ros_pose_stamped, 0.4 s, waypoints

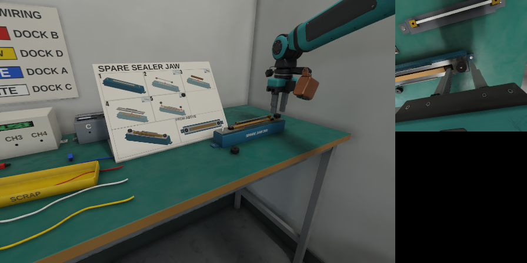R 618 -208 86, 0 0 -100, -10 -99 0, 42. Camera 230 461 278, 76 -54 -37, -58 -81 -1
pose: {position: {x: 0.6184, y: -0.2079, z: 0.0862}, orientation: {x: -0.999, y: 0.051, z: -0.001, w: 0.001}}
gripper: {position: 0.0417}

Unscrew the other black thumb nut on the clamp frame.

pose: {position: {x: 0.6190, y: -0.2076, z: 0.0708}, orientation: {x: -0.999, y: 0.047, z: 0.000, w: 0.001}}
